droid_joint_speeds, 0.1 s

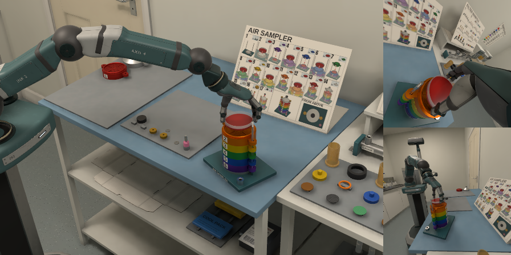R joints -29 52 57 34 0, 708 382 197, 0 0 -100, 87 49 0, 82, tips 14 -2 125, 21 95 126, 4 95 125. Torso joints 670. Base. Camera 1264 -856 1085, -42 71 -56, 88 47 -6

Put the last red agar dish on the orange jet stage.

[0.01, 0.03, 0.04, -0.07, 0.00, 0.30, 0.000, 0.000, 0.000, 0.000, 0.000, 0.000, 0.000, 0.000, 0.000, -0.001, 0.000, 0.000, 0.00]
